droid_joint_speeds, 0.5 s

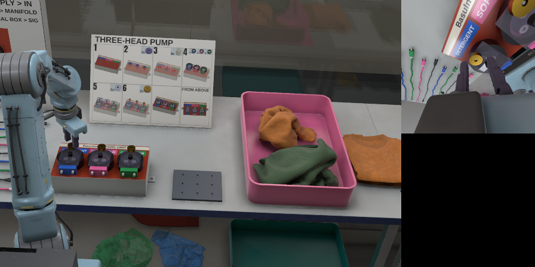R joints -20 20 -21 113 -5 56 26, 495 25 132, 0 0 -100, -73 -69 0, 32. Torso joints 471. Camera -809 -322 1177, 79 -3 -61, 1 -100 5

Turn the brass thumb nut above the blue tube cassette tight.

[0.36, -0.09, 0.48, 0.10, -0.20, -0.07, -1.83, 0.56, 0.000]
